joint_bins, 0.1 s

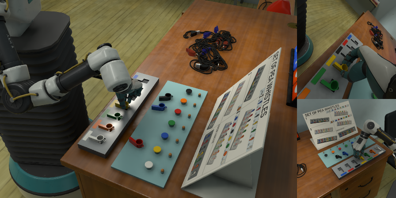R joints 21 30 107 70 -103 -53, 443 -255 47, -3 2 -100, 21 98 1, 17, tips 15 30 124, 24 63 126, 6 62 125, -10 43 57, -22 41 52. Torso joints 282. Camera 570 -971 701, -5 75 -66, 100 7 0

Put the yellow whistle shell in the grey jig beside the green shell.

128 128 127 127 128 127 6 128 128 128 128 128 128 128 128 128 128 128 128 128 128 128 128
